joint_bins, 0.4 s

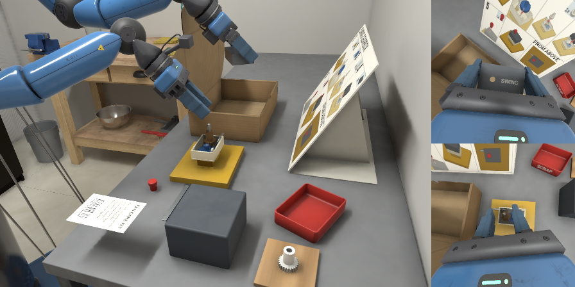R joints -4 -4 113 -16 -71 -156, 543 -247 151, 62 -23 -75, -34 -94 0, 39. L joints -36 39 66 -21 -68 -149, 694 -135 237, 67 -6 -74, -10 -100 0, 87. Torso joints 802. Base. Camera 376 -939 447, 23 84 -48, 95 -29 -6

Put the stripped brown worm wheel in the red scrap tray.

130 129 109 129 144 131 106 128 128 127 128 128 128 210 128 128 128 128
